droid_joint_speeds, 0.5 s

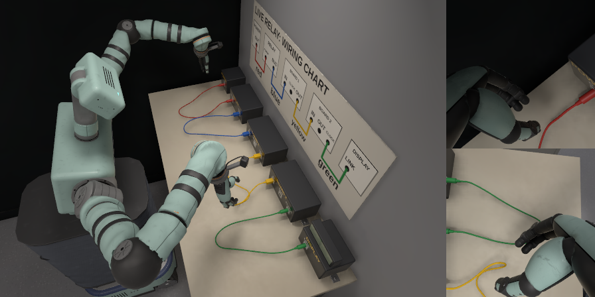R joints 150 92 -115 122 -106 99 -26, 499 -271 194, 58 38 -72, -37 -66 -65, 46, tips 13 10 104, 17 69 105, 4 69 105. L joints 135 81 -125 82 -113 99 -96, 594 447 132, 10 -26 -96, 5 -96 27, 24, tips 12 -21 104, 17 -58 105, 4 -58 105. Torso joints 122. Base. Camera 335 -695 926, 18 62 -76, 96 -29 -1

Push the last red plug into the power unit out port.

[0.00, 0.00, 0.00, -0.01, 0.00, 0.00, 0.00, 0.42, 0.000, 0.000, 0.000, 0.000, 0.000, 0.000, 0.000, 0.000, 0.000, 0.30, 0.41, 0.14, 0.46, -0.44, 0.57, -0.19, 0.70, 0.000, 0.000, 0.000, 0.000, 0.000, 0.000, 0.000, 0.000, 0.000, -0.001, 0.000, 0.000, 0.000]
